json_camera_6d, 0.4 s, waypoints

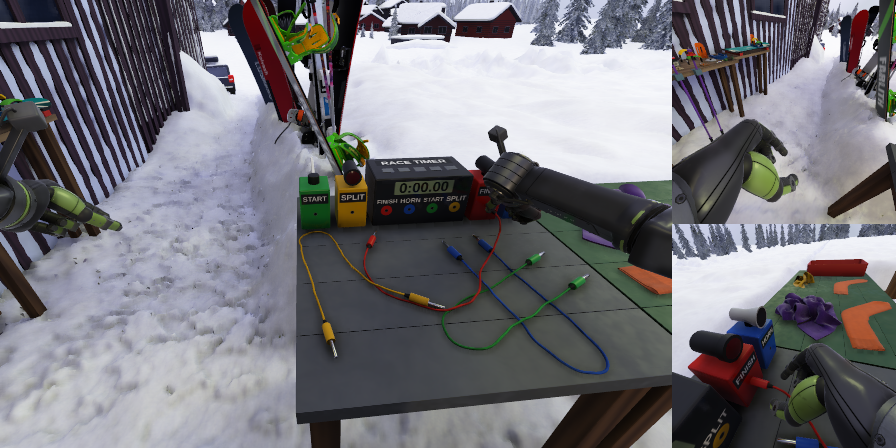R 380 -36 735, -8 32 94, 99 -5 10, 19, tips 15 23 124, 15 70 125, 6 43 74, -10 41 66, -22 39 59. L -371 -7 514, 40 37 84, 78 33 -53, 17, tips 15 -24 124, 15 -69 126, 6 -43 75, -10 -40 66, -22 -39 60. Base. Camera 1220, 0 -84 -54
{"right": {"position": [0.380, -0.036, 0.735], "rotation": [-0.076, -0.945, 0.318, 0.994, -0.045, 0.101], "gripper": 0.019, "thumb": [0.015, 0.023, 0.124], "index": [0.015, 0.070, 0.125], "middle": [0.006, 0.043, 0.074], "ring": [-0.010, 0.041, 0.066], "little": [-0.022, 0.039, 0.059]}, "left": {"position": [-0.371, -0.007, 0.514], "rotation": [0.474, -0.866, 0.156, 0.782, 0.334, -0.525], "gripper": 0.017, "thumb": [0.015, -0.024, 0.124], "index": [0.015, -0.069, 0.126], "middle": [0.006, -0.043, 0.075], "ring": [-0.010, -0.040, 0.066], "little": [-0.022, -0.039, 0.060]}, "base": [0.000, 0.000, 0.000]}

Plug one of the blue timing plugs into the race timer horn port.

{"right": {"position": [0.319, -0.009, 0.672], "rotation": [-0.147, -0.945, 0.291, 0.978, -0.095, 0.187], "gripper": 0.020, "thumb": [0.015, 0.023, 0.124], "index": [0.015, 0.070, 0.125], "middle": [0.006, 0.043, 0.074], "ring": [-0.010, 0.041, 0.066], "little": [-0.021, 0.039, 0.058]}, "left": {"position": [-0.371, -0.007, 0.514], "rotation": [0.474, -0.867, 0.156, 0.783, 0.334, -0.525], "gripper": 0.018, "thumb": [0.015, -0.024, 0.125], "index": [0.015, -0.070, 0.125], "middle": [0.006, -0.044, 0.074], "ring": [-0.010, -0.040, 0.066], "little": [-0.021, -0.039, 0.059]}, "base": [0.000, 0.000, 0.001]}
